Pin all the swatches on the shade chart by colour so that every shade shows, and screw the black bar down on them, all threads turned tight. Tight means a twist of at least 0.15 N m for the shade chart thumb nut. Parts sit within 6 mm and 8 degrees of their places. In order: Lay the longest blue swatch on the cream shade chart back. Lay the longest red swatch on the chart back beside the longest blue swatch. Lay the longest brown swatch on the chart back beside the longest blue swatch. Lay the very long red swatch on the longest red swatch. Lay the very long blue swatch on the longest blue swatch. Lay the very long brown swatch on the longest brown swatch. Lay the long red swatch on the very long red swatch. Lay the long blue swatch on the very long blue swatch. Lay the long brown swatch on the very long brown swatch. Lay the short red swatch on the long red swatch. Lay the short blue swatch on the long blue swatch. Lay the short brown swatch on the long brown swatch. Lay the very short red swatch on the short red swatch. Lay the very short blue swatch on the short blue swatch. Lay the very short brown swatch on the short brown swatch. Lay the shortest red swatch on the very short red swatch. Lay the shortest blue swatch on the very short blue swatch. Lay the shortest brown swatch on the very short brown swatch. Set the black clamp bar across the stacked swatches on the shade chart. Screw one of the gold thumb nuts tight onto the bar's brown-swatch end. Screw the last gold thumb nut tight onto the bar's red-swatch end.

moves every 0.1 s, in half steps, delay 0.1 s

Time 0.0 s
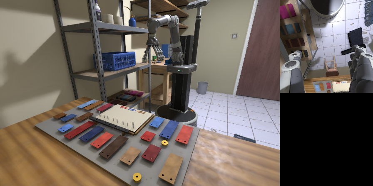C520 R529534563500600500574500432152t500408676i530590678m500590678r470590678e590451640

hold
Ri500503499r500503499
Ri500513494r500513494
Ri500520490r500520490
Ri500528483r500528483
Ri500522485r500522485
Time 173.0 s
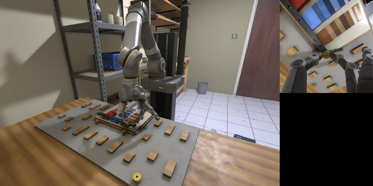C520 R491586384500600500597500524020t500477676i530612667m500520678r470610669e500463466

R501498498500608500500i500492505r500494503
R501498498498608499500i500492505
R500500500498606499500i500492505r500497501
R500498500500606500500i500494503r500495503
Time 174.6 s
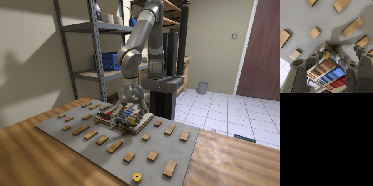C520 R490586383500600500400500492020t500477676i530594676m500520678r470595676e522461459

R500500500500608500500
R502500501500608500500
R501498503500606500500
R502498501502606501500
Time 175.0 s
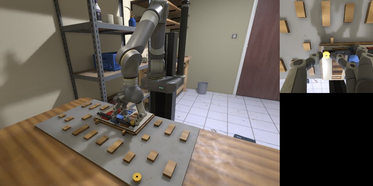C520 R490586384500600500426501568020t500477676i530594676m500520678r470595676e528462457

R502498501502600501500t500506498m500491497
R500500500499564502500t500502499m500497499
Rt500499500m500501500
R499498502500502500500t500498500m500502500
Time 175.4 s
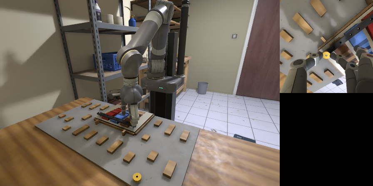C520 R491586384500600500476500597021t500477676i530594676m500521678r470595676e534463455

Rt500497500m500503500
Rt500496500m500504500
Rt500496500
Ri500511494r500511494
Rt500499500i500519489r500519489
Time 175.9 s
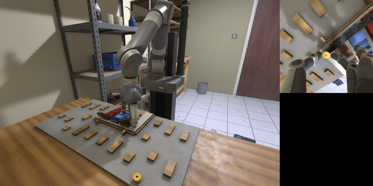C520 R491585384500600500476500597029t500472676i530594676m500525678r470595676e534463455

R500504500i500520488r500520488
R500508500t500505500i500521485m500495500r500521485
Rt500506500m500494500
hold
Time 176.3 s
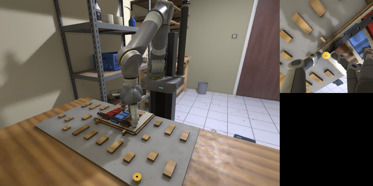C520 R491586384500600500476500597030t500472676i530616664m500525678r470616664e534464455

Rt500506500m500494500
Rt500503499m500496499
Rt500507497i500497503m500490496r500497503
Rt500511496i500495505m500483493r500494505
Rt500512495i500492506m500482492r500493506
